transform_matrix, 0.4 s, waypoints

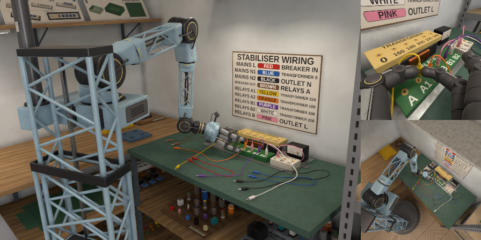R 681 -307 916, 37 -88 -30, -92 -38 -2, 3, tips 0 -17 159, 30 93 177, 0 10 161, -30 93 177. Camera -857 -791 1505, 85 45 -29, 45 -89 -5
matrix: 0.095 -0.923 0.373 0.681 -0.282 -0.384 -0.879 -0.307 0.955 -0.022 -0.297 0.916; gripper: 0.003; thumb: 0.000 -0.017 0.159; index: 0.030 0.093 0.177; middle: 0.000 0.010 0.161; ring: -0.030 0.093 0.177

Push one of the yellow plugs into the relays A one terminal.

matrix: 0.090 -0.923 0.374 0.683 -0.262 -0.384 -0.885 -0.307 0.961 -0.018 -0.277 0.909; gripper: 0.000; thumb: 0.000 -0.007 0.154; middle: 0.000 -0.004 0.153
